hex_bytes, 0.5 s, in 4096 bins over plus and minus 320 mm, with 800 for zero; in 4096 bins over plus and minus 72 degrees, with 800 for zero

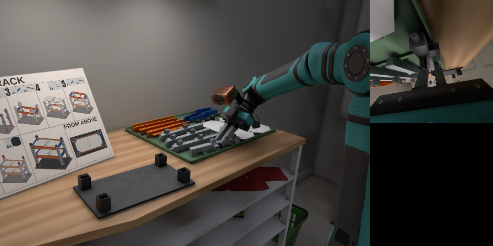R 140 412 1025, -57 71 -42, 58 -1 -81, 16. Camera 446, 1 33 95, 100 -4 0

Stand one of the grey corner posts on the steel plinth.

5A783B7E678E8EB758FFF
